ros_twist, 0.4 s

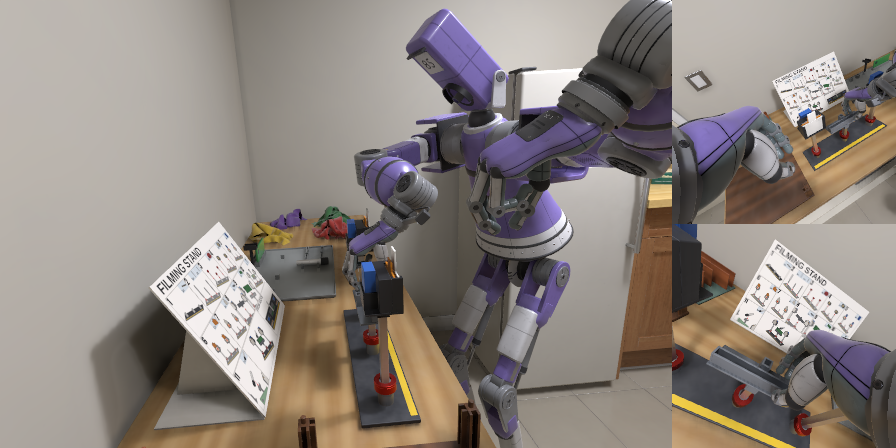R 541 123 955, 4 1 -100, 89 -46 3, 24, tips 15 27 125, 24 67 126, 6 66 125, -10 41 65. L 533 452 1160, -13 -22 -97, -86 51 0, 13, tips 15 -33 124, 24 -60 126, 6 -61 125, -10 -40 66. Base. Camera 914 755 1283, -42 -87 -25, -89 45 -6

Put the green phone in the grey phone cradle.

right_twist: {linear: {x: 0.002, y: -0.001, z: 0.214}, angular: {x: 0.02, y: -0.01, z: 0.00}}
right_gripper: {position: 0.022}
right_thumb: {thumb_x: 0.000, thumb_y: 0.002, thumb_z: 0.000}
right_index: {index_x: -0.001, index_y: -0.006, index_z: 0.000}
right_middle: {middle_x: 0.000, middle_y: -0.003, middle_z: 0.000}
right_ring: {ring_x: 0.000, ring_y: 0.000, ring_z: 0.000}
left_twist: {linear: {x: 0.000, y: 0.000, z: 0.000}, angular: {x: 0.00, y: 0.00, z: 0.00}}
left_gripper: {position: 0.012}
left_thumb: {thumb_x: 0.000, thumb_y: 0.000, thumb_z: 0.000}
left_index: {index_x: 0.000, index_y: 0.000, index_z: 0.000}
left_middle: {middle_x: 0.000, middle_y: 0.000, middle_z: 0.000}
left_ring: {ring_x: 0.000, ring_y: 0.000, ring_z: 0.000}
cmd_vel: {linear: {x: 0.000, y: 0.000}, angular: {z: 0.000}}
